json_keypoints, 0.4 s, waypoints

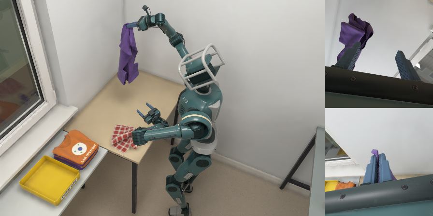R 526 -307 699, 92 -11 -38, -14 -99 -4, 5. L 389 -79 221, 75 -66 2, 65 73 -23, 72. Base. Camera 191 1342 1649, 3 -71 -70, -99 -12 7
{"right": {"points": [415.7, -293.8, 744.4, 527.7, -294.8, 699.5, 524.3, -319.4, 698.4]}, "left": {"points": [298.9, 0.4, 218.1, 418.7, -45.4, 210.1, 359.5, -112.2, 231.2]}, "base": [0.0, 0.0, 0.000]}

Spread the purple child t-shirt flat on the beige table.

{"right": {"points": [399.8, -276.9, 752.4, 511.9, -277.9, 707.5, 508.1, -303.9, 706.4]}, "left": {"points": [299.1, -21.3, 197.6, 416.8, -69.4, 222.9, 347.2, -138.3, 226.4]}, "base": [0.0, 0.3, 0.000]}
